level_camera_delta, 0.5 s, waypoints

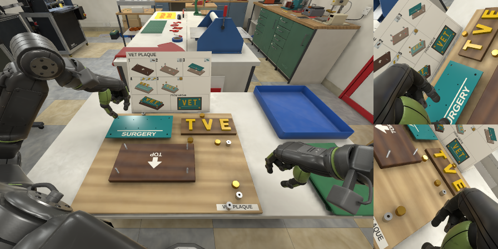R 239 378 192, 1 100 1, -50 0 87, 16, tips 15 25 124, 16 66 125, 6 44 74, -10 40 66, -21 39 60. L -209 304 374, 1 100 0, -50 0 -86, 16, tips 15 -24 124, 16 -66 125, 6 -44 74, -10 -40 66, -21 -39 60. Base. Camera 532, 0 70 71, 100 0 0

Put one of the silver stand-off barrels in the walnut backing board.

R438558501500481500502t500500501i500503500m500500500r500500501l500500500 L447549474499507501501t500500501i500497500m500500501r500499500l500500500 B500500500
